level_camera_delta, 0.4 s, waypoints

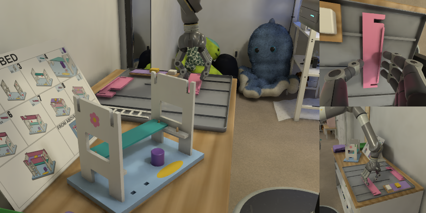R 147 370 1240, 11 99 -2, 97 -12 -21, 49, tips 0 -37 176, 30 35 178, 0 35 178, -30 35 178. Base. Camera 429, 0 39 92, 100 -1 0

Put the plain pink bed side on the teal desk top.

R501514499500499500501t500500500i500500500m500500500r500500500
